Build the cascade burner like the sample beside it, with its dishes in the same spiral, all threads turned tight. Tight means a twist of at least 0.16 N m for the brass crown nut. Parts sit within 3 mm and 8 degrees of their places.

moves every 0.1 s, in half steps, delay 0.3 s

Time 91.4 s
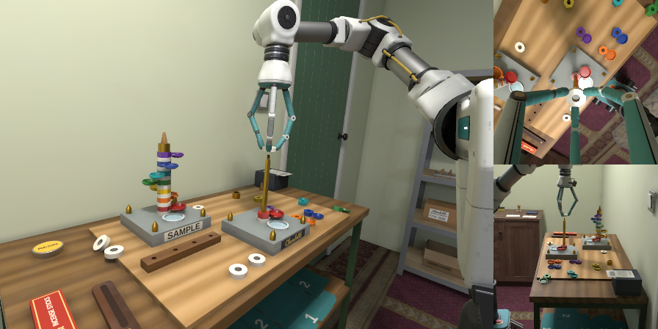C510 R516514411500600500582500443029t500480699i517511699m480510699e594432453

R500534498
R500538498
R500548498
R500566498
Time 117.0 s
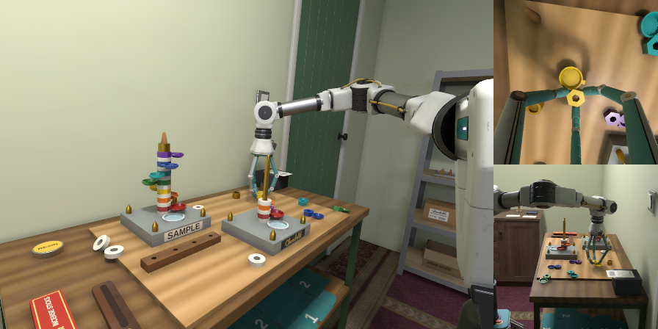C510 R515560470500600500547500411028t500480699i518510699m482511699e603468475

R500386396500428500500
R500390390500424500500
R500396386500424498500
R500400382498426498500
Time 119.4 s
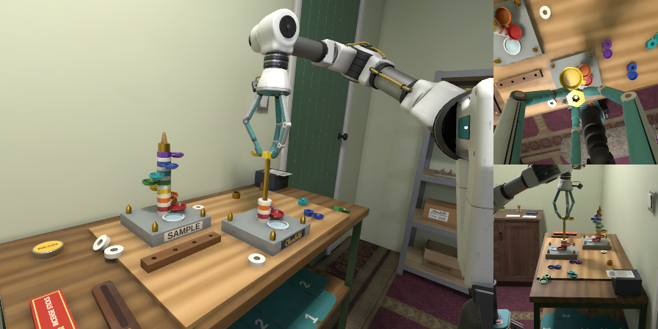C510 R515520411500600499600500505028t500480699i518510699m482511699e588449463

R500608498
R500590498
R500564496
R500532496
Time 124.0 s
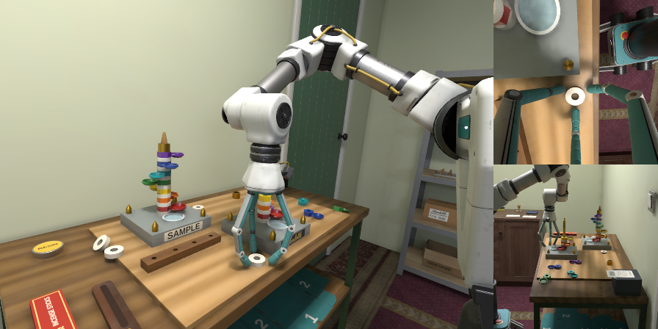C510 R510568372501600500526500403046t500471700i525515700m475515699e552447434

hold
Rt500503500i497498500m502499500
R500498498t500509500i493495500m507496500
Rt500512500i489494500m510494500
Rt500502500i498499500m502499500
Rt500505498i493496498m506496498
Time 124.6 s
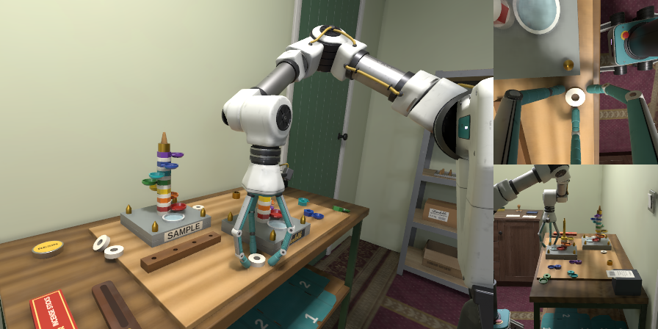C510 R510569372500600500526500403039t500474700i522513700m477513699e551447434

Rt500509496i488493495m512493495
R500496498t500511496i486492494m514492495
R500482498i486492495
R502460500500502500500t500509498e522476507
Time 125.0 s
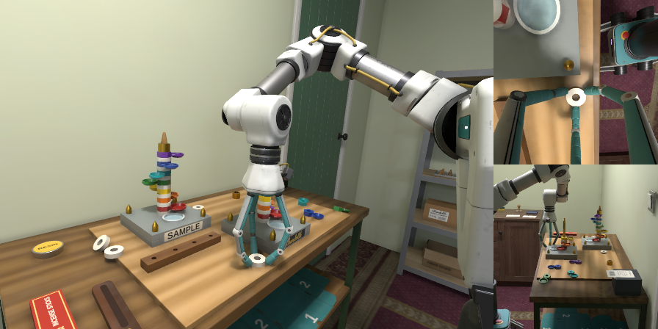C510 R510568373500600500526500403030t500479699i519511700m480511699e551447434

R504422508500506502500
R505390518500512500500
R507368532500516500500
R508362546500520500500
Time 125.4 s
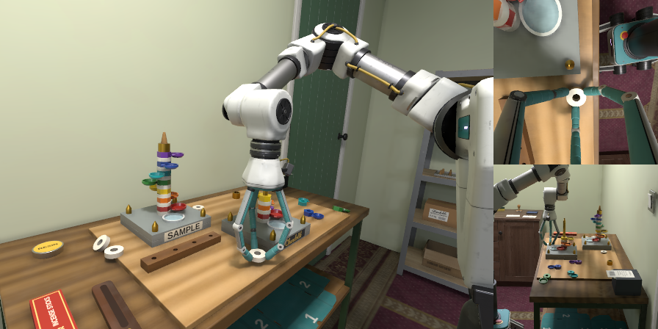C510 R510562373500600500525500403029t500480699i518511699m481511699e555443435

R510362558500524500500
R514364569500526500500
R513372579500526500500m514494496
R515382589500524500500
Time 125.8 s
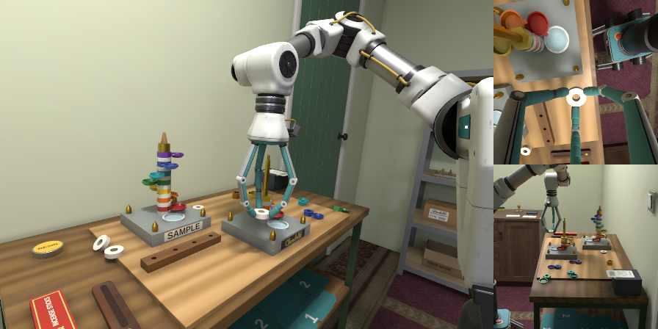C510 R512539381499600500513500401029t500480699i518511699m481511699e570433441

R517404601500522498500
R516430607500518498500e577502537
R513466592502512498500
R510492566502508500500
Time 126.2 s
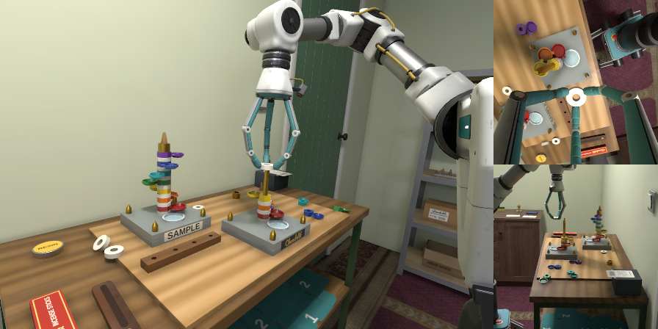C510 R514517397499600499498499400029t500480699i518511699m481511699e587429448

R505504534
hold
hold
hold
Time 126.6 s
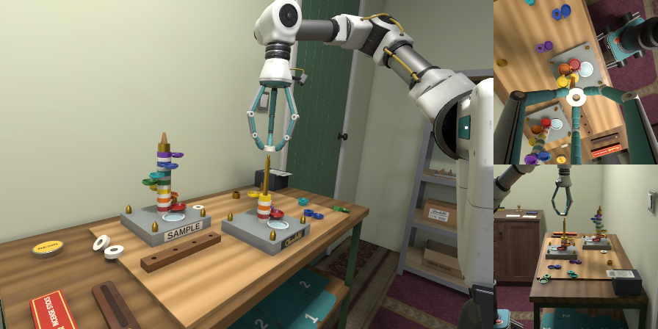C510 R516514411499600499491499400029t500480699i518511699m481511699e595431452

hold
hold
R500504498
R498512498
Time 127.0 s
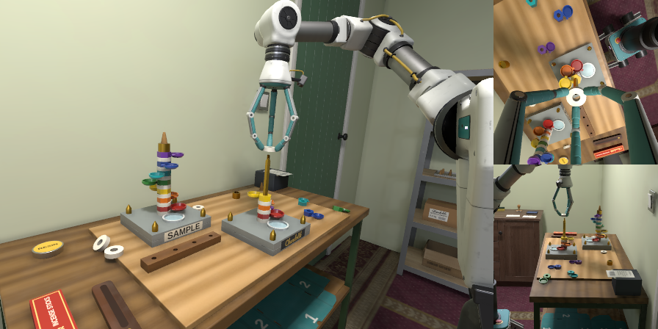C510 R516514411499600500491500400029t500480699i518511699m481511699e595431452

R498524498
R500532498
R500536498
R500540498
R500554498
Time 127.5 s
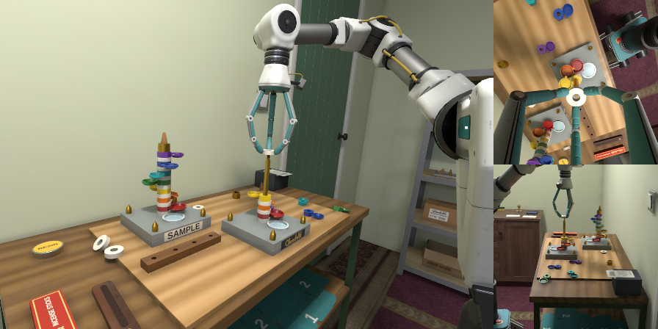C510 R515518411500600500491500400029t500480699i518511699m481511699e594432453

R500572496
R500590498e479528515
R500596496e474530513
R502580498
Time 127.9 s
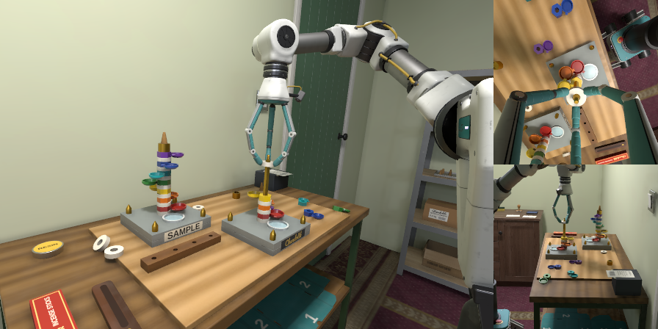C510 R515527411500600500491500400029t500480699i519511699m482511699e591435455

R502556496e483532517
R500528498e493524516
Re498518512
hold
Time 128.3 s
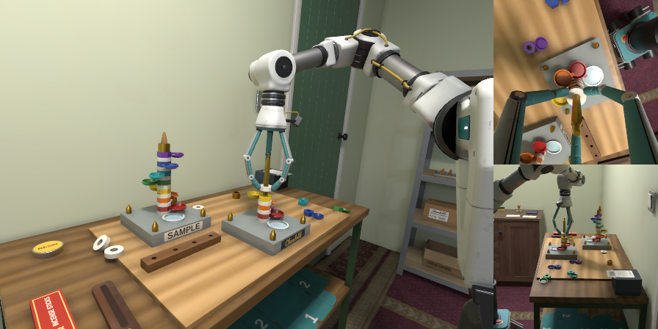C510 R516542411500600500492500400029t500480699i519511699m482511699e587440457

hold
hold
Rt500507498i489495497m509495497
R500496496t500502499i496498499m503498499
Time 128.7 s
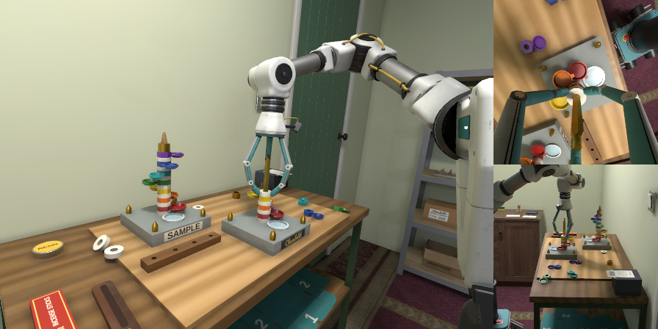C510 R515543411499600500491500400029t500480699i519511699m482511699e586442458

Rt500499500i501500500m499500500
R500492496t500499500i501500500m499501500
R500478498t500498500i502501500m499501500
R500456498t500498500i502501500m498501500
R500418498t500496500i503502500m497502500
R502386496t500496500i503502500
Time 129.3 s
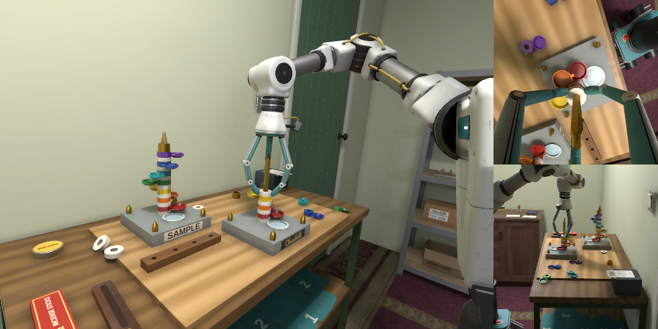C510 R515543411500600500491500400033t500478699i520511699m480512699e587441457

R502374496500502500500t500496500m498501500
R504380498e533464483
R520398511498504500500m499500501
R541418525t500499501
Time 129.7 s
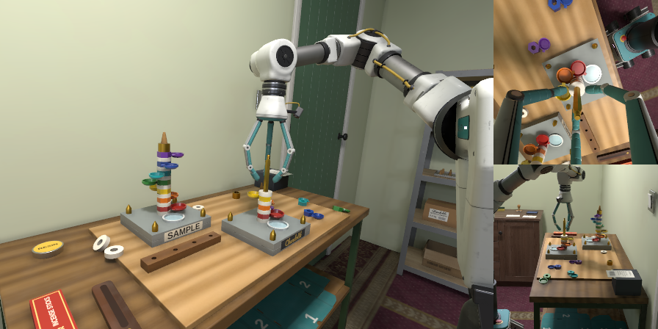C510 R515528411499600500491500400041t500474699i524513700m477514699e592436456

R574452551496504502500e592536549
R600486571494504504500e620564566
R613524582494504506500
R615552580492504506500e642608567
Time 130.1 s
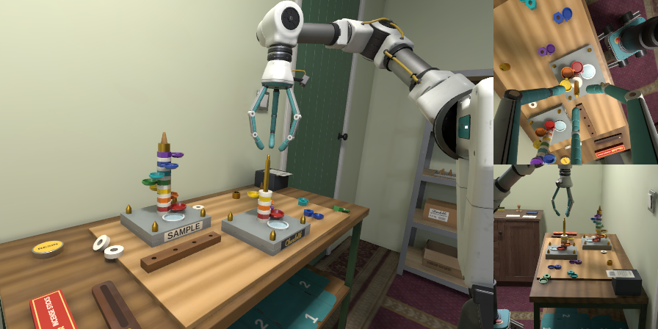C510 R520510414499600499489499401043t500472699i524514700m476514700e603434457

R612574572492504506500e636628559
R606586570492506506500e635636543
R600594569492506506500e639634523
R598596565492506508500e640632501
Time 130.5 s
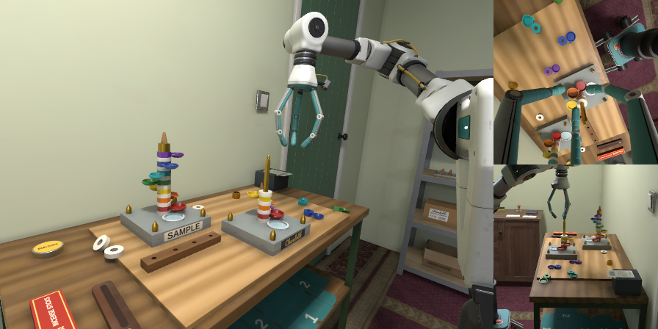C510 R539515429495600494487493401043t500471700i524514700m476514700e627452470

R596600563492504508500
R596600563492504508500
R596600563492504506500
R598600563494504506500
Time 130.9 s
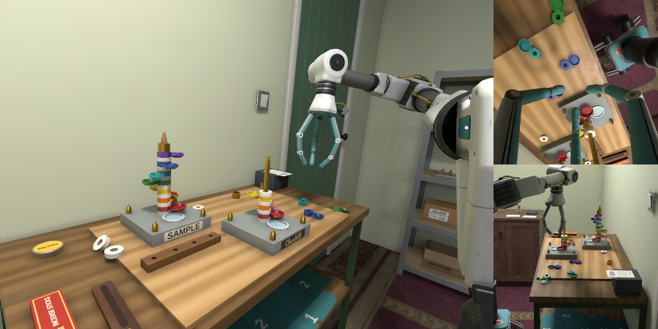C510 R556532441489599488484487402043t500471700i524514700m476514700e652476472

R596596563496504504500e607614428
R592588559496504504500
R574568547
R553546534
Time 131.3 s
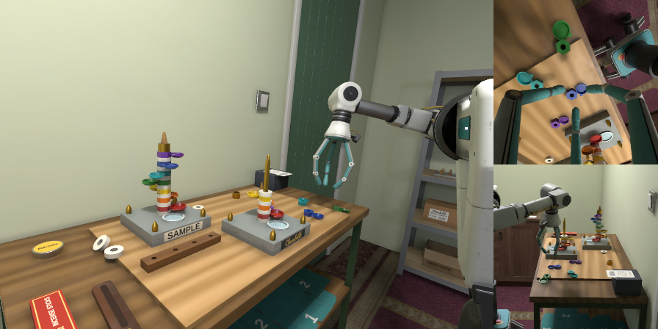C510 R573550453484597483483480403043t500471700i524514700m476514700e674500462

R527522517500500500500
hold
hold
hold
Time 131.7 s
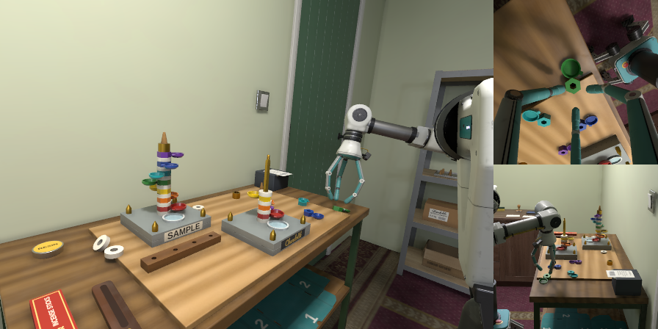C510 R586562462483597481482478404043t500471700i524514700m476514700e683509453

R496504496502500498500
R496512496
R494520494502500496500
R494522492
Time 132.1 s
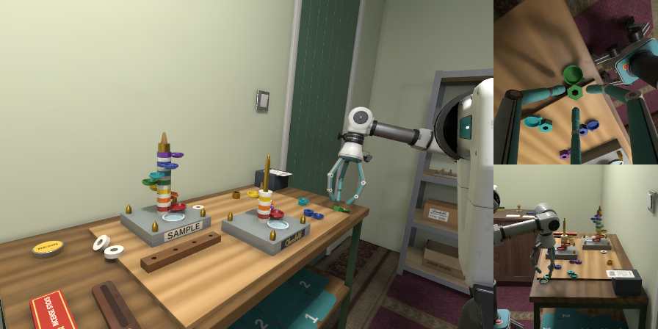C510 R586562462482597481482478404043t500471700i524514700m476514700e683509453

R494522492
R496518494
R498512496
hold
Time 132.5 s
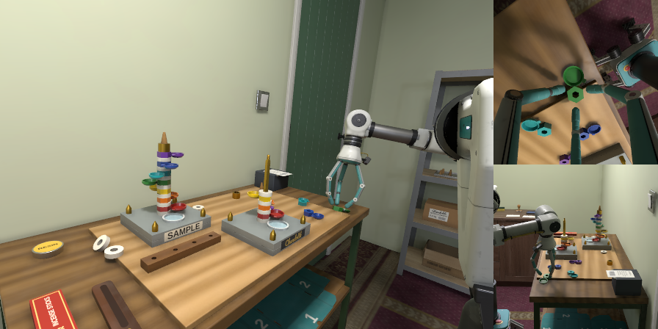C510 R585566461484597482481479404043t500471700i524514700m476514700e682508454

hold
hold
Rt500504500i497499500m503498500
Rt500509500i493496500m508495500
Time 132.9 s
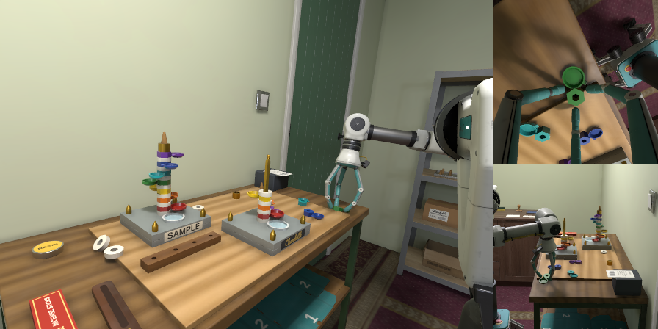C510 R585568461484597482481479404043t500471700i524514700m476514700e682508454

Rt500502499i498499499m502499499
Rt500506498i492495498m508495497
Rt500510497i487493496m513493496
Rt500513497i485491496m515491496
R500496498
